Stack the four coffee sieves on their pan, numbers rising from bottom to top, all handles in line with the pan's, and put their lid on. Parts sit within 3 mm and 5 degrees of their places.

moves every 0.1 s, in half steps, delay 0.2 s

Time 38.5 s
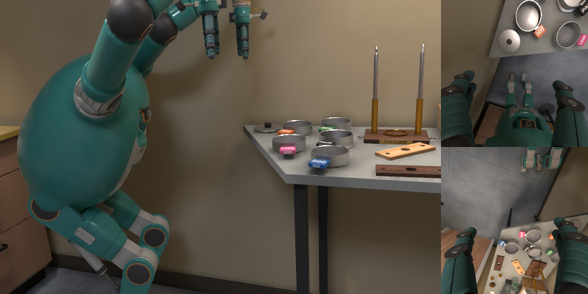C516 R494514526501600500501500600126t500425646i512574647m488574647e455492474 L520524608501600500499500400126t500575645i512426647m488426647e457498585

hold
B501499498
B502495492
B505490485
B507485477
B509480470
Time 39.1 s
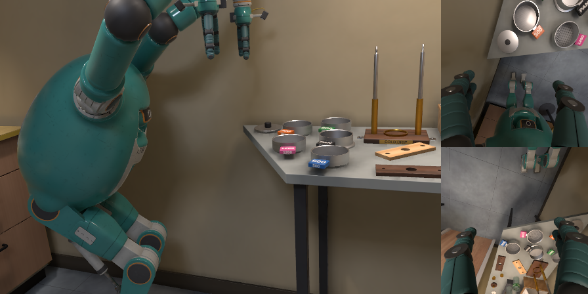C516 R493514522501600500503500600126t500425646i512574647m488574647e453492470 L521524603501600500497500400126t500575645i512426647m488426647e458498582

B511476464
B512472458
B513469453
B514467450
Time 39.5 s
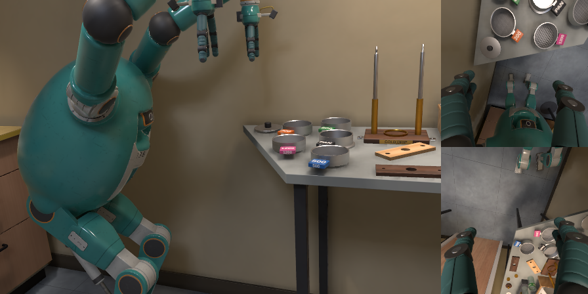C516 R491514504501600500512500599126t500425646i512574647m488574647e448492459 L526524583501600500488500401126t500575645i512426647m488426647e461498570

B515465447
B516463445
B516463444
B516463444
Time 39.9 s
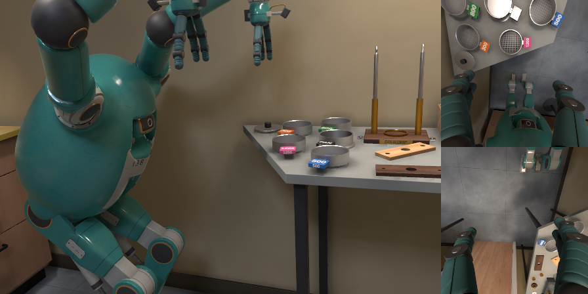C516 R480514471501600500530500596126t500425646i512574647m488574647e428492432 L529524542501600500470500405126t500575645i512426647m488426647e462498538

B515464446
B515466448
B514468451
B512471456
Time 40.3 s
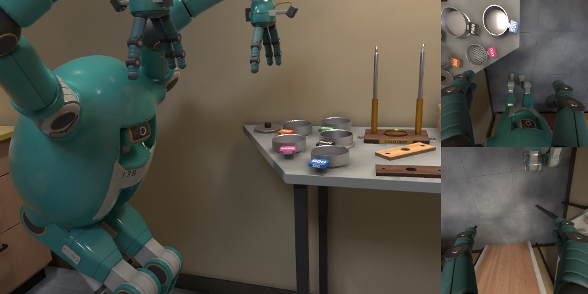C516 R465514441501600500545500589126t500425646i512574647m488574647e407492412 L525524503501600500454500411126t500575645i512426647m488426647e459498511

B511474461
B510478466
B508483473
B506487481
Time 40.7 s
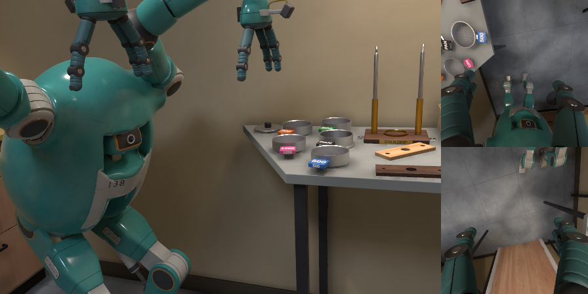C516 R450514422501600500556500583126t500425646i512574647m488574647e389492400 L518524475501600500444501417126t500575645i512426647m488426647e453498492

B504492488
hold
hold
hold
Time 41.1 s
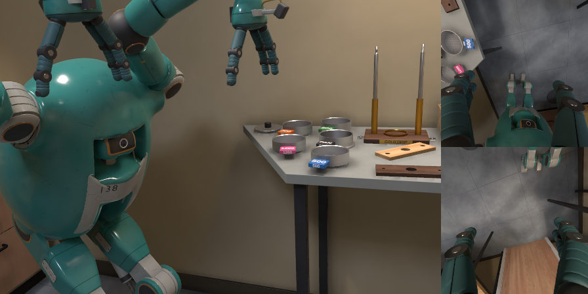C516 R445514415501600500560500580126t500425646i512574647m488574647e383492396 L515524466501600500440501420126t500575645i512426647m488426647e451498486

hold
hold
L506508517500496500500
L513518541500492500500
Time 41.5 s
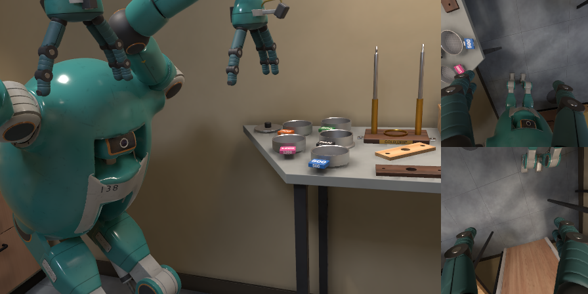C516 R446514416501600500559500580126t500425646i512574647m488574647e383492397 L515524467501600500440500420126t500575645i512426647m488426647e451498486

L523528564500490500500
L529532581500486500500
L532534591500484500500
L533536595500484500500
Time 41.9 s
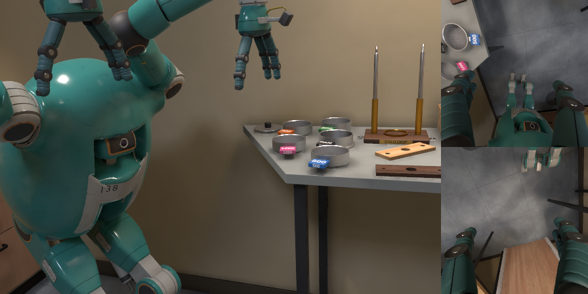C516 R446514416501600500559500580126t500425646i512574647m488574647e383492397 L520529480501600499447500415126t500575645i512426647m488426647e451500485

L533534595502482500500e527492503
L533532595502482500500e533488506
L533534596502484500500e541490507
L533534595502484500500
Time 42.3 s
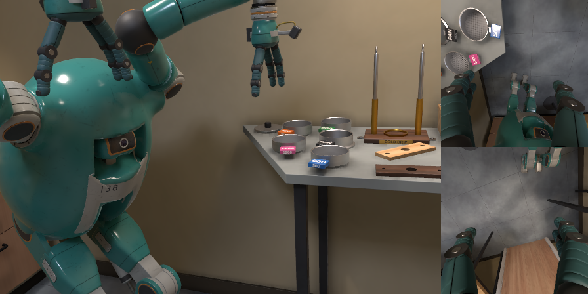C516 R446514416501600500559500580126t500425646i512574647m488574647e383492397 L527537501501600499459500409126t500575645i512426647m488426647e458498486

L533534595500482500500
L533536595500482500500
L533536595502484498500e574512510
L533536595502484498500e578518512
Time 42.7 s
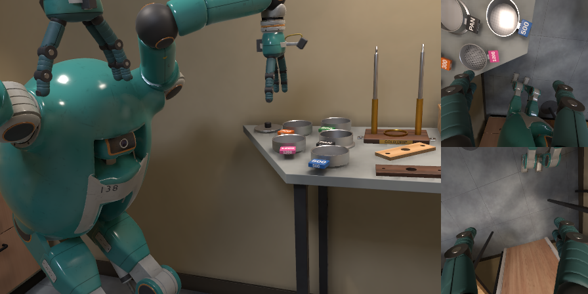C516 R446514416501600500559500580126t500425646i512574647m488574647e383492397 L535545523500600499471499404126t500575645i512426647m488426647e470496488

L533538595502484500500e580506524
L533538595502484500500
L532540593502482500500
L533540595500482500500
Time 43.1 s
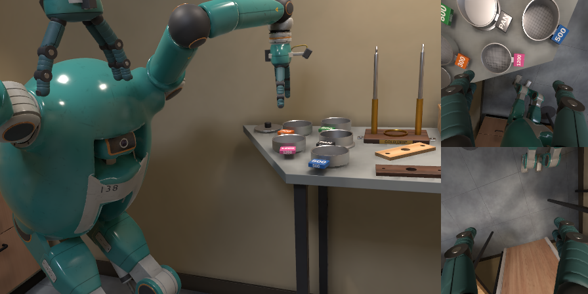C516 R446514416501600500559500580126t500425646i512574647m488574647e383492397 L541552541500600500482500402126t500575645i512426647m488426647e484498491

L532540593500484498500
L532540593502484498500
L531540593502484500500e571508561
L531540595502484500500e566502572
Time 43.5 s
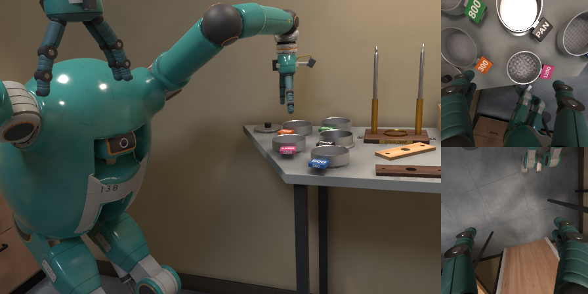C516 R446514416501600500559500580126t500425646i512574647m488574647e383492397 L550562564501600500496500400126t500575645i512426647m488426647e506500504

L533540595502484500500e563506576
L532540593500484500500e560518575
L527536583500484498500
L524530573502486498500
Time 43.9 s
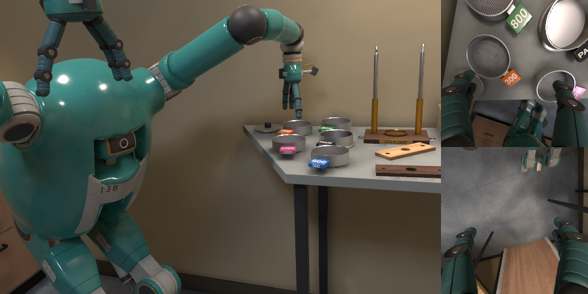C516 R446514416501600500559500580126t500425646i512574647m488574647e383492397 L557571585500600500509500400126t500575645i512426647m488426647e521502521

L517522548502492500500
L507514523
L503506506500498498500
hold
